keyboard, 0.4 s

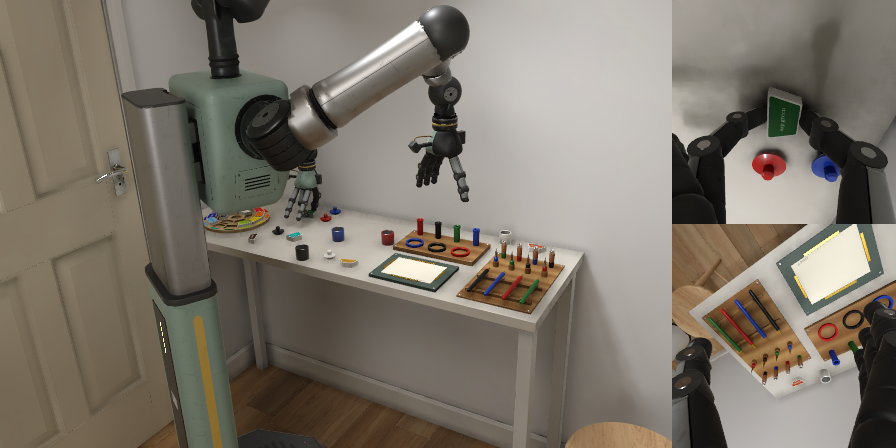R 235 523 1488, 0 100 0, -48 0 88, 126, tips 0 -75 145, 23 74 147, 0 74 147, -23 74 147. L -136 776 2046, -1 100 -3, 53 3 85, 26, tips 0 22 145, 23 -102 129, 0 -21 147, -23 -99 132. Base. Camera 797, -2 38 93, 100 6 0

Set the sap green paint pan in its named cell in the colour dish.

L> a1 r14 s1 x16 thumb 0 -3 -2 index 0 6 5 middle 0 5 -3 ring 0 8 6
